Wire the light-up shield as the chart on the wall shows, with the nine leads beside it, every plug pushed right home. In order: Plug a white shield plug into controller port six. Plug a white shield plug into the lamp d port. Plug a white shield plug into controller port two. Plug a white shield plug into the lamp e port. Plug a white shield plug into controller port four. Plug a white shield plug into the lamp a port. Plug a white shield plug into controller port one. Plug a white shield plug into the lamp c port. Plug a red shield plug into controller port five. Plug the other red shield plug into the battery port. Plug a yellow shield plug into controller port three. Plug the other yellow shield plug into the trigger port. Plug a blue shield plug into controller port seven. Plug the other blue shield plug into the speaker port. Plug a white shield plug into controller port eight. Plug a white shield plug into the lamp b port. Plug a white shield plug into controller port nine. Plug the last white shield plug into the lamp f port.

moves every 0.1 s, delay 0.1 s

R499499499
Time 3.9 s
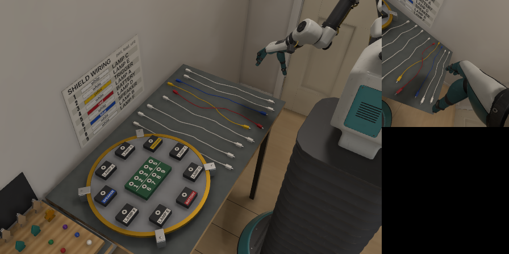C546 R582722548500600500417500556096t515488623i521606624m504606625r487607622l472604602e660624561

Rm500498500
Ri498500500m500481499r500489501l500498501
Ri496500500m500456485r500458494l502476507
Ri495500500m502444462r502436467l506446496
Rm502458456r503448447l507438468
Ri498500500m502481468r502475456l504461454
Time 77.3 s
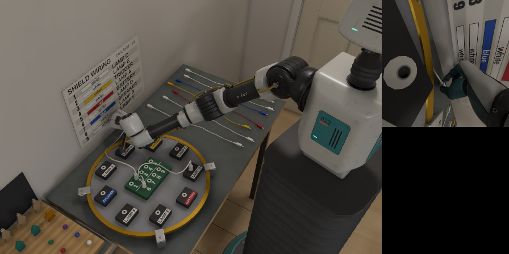C546 R431778520523577559407500537000t515537624i516558626m507544564r490541557l479541552e520715484

R496456489499501501500t503512496i502488496r500502499l500501499
R495452484498501502500t502513496
R494448477497502503500t502516495i503485495
R492444470495503504500t502518493i503483493
R493448469494503504500t502520493i503480492
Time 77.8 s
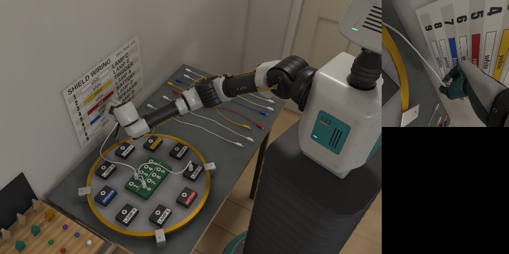C546 R428758513522579557408498539000t516537624i517558626m507545563r490543556l478542551e519707494

R494456473495503504500t502522491i503477490
R496465478496502503500t503525490i505475489
R497469480496502503500t503523491i504477490
R497469481495502503500t502515495i501485494
R498469481495502504500t502512496i501487495
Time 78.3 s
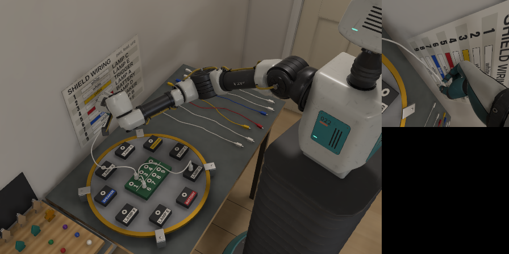C546 R425740501519585550409496542000t515537624i517558626m507545563r490543556l478542551e515700496

R498468481495501504500
R498468481495501504500i502487496
R498469482495501504500
R499469482494501505500
R499469482494500505500
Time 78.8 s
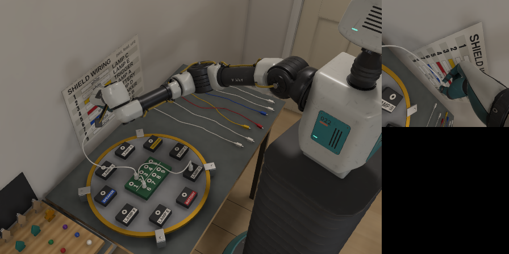C546 R423727492514590542411493544000t516537624i516558626m507545563r490543556l478542551e512694497

R499468482494500505500
R500470481494500505500
R500471479493501506500
R500471478492500506500
R501472478492500506500
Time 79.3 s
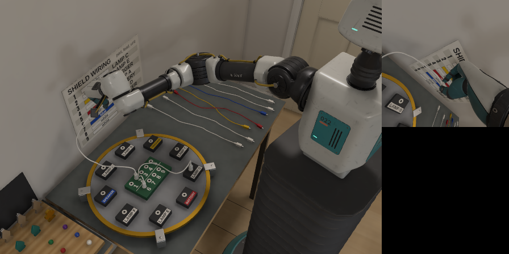C546 R422714483506594533412490546000t516537624i516558626m507545563r490543556l478542551e509687499

R502472478492499506500
R504474477492499506500
R504475476492499505500
R505476475491499505500e498485503
R506479473491499505500e498480505
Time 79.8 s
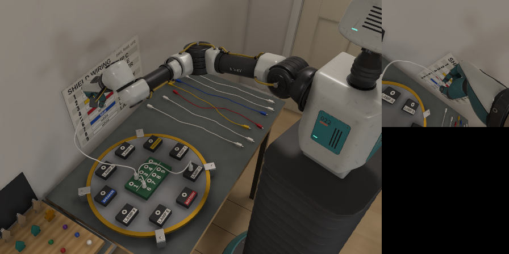C546 R423702473497598520412487546000t516537624i516558626m507545563r490543556l478542551e508678502

R508480472492498506500e500470510
R510483470491498505500e499482504
R510483470491498505500
R511484470491498504500
R513487470492497504500e499508497
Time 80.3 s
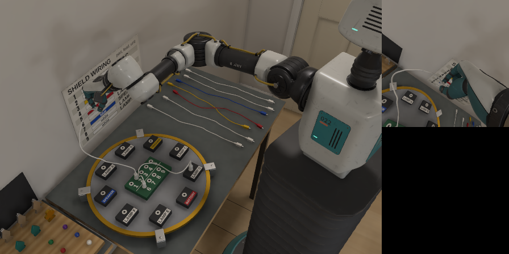C546 R426694459488599507412486546000t516537624i516558626m507545563r490543556l478542551e507670504

R515489469492497504500e498511496
R515490470492497504500e498510496
R516491470491497504500e501504498
R517494470491497504500
R519496470491497504500e501507498
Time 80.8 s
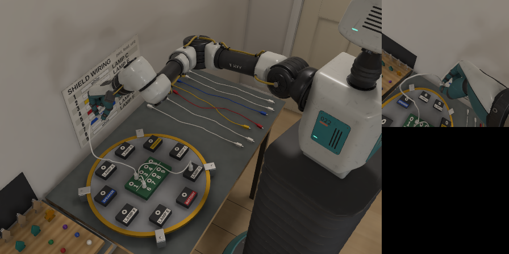C546 R432690446481598493411486543000t516537624i516558626m507545563r490543556l478542551e507672503

R518496471492497504500e500514496
R522498467490497505500e502512499
R529503459486496506500e504520497
R535510455483496506500e507528496
R536516457481496506500e511532498
